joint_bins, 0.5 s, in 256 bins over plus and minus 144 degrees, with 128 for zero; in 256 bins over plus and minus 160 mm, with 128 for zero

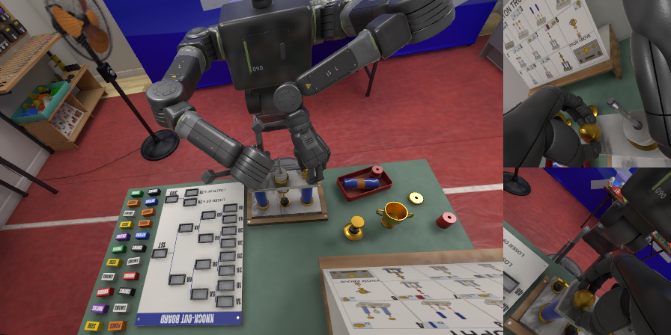R joints 95 10 -100 59 124 -112 -134, 450 -73 1066, 0 0 -100, -99 -11 0, 25, tips 15 26 125, 24 66 125, 7 66 125, -10 41 66, -22 39 60. L joints 116 19 -118 113 71 -81 121, 450 77 1065, 0 0 -100, -90 -44 0, 24, tips 15 -26 125, 24 -66 126, 7 -65 126, -9 -40 66, -21 -39 60. Torso joints 380. Base. Camera 831 22 1641, -59 -15 -80, 0 98 -18

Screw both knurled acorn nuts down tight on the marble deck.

128 138 129 136 135 145 156 19 128 136 126 127 125 128 127 124 127 128 128 126 129 129 126 128 139 126 133 120 149 97 15 129 114 123 127 135 126 128 133 126 128 128 125 128 128 127 129 128 128 128
